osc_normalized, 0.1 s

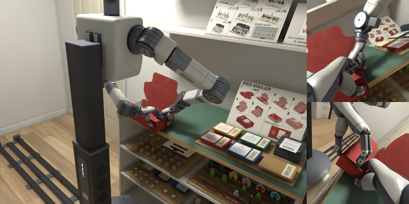R 348 -117 889, 0 0 -100, -6 100 0, 8, tips 15 45 123, 21 68 125, 4 69 125, -12 68 121, -27 68 109. L 276 -94 925, 42 -28 -86, -89 6 -46, 52, tips 15 -15 125, 22 -85 126, 4 -79 126, -12 -79 122, -27 -81 109. Base. Camera -675 -896 1590, 69 60 -40, 67 -74 4

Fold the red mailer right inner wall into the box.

[0.000, 0.000, 0.000, 0.000, 0.000, 0.000, 0.91, 0.000, 0.000, 0.000, 0.000, 0.000, 0.000, 0.000, 0.000, 0.000, 0.000, 0.000, 0.000, 0.000, 0.000, 0.000, -0.005, -0.001, 0.001, -0.008, 0.002, -0.006, 0.23, 0.000, 0.000, 0.000, 0.002, 0.014, 0.000, 0.000, 0.000, 0.000, 0.000, 0.000, 0.000, 0.000, 0.000, 0.000, 0.000, 0.000, 0.000]
